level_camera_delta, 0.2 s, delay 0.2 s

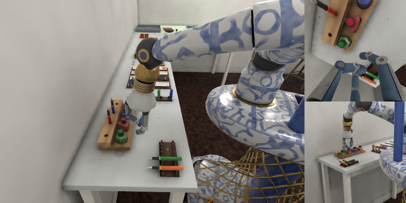R -47 378 406, -18 98 -1, 98 18 -6, 25, tips 0 20 121, 18 10 146, -18 11 147. Base. Camera 471, 1 56 83, 100 -2 0

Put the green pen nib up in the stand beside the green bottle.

R534505472497496464499t500500501i500500500m500500500 B500500500
